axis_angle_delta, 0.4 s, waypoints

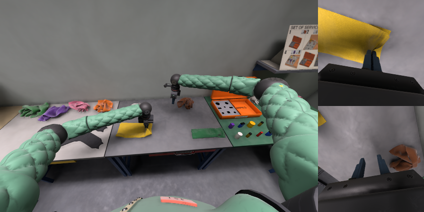R 827 -196 962, 0 0 -100, 94 -35 0, 35. L 657 49 858, 0 5 -100, -5 -100 -5, 3. Base. Head -5 44. Camera 148 -9 1582, 71 -6 -70, -9 -100 0

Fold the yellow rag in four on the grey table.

right position: 0.0 -0.1 0.0
left position: 0.0 -0.7 -1.0; rotation: 0.17 -0.05 0.98 0.8; gripper: 0.5
base: 0.0 0.0 0.0
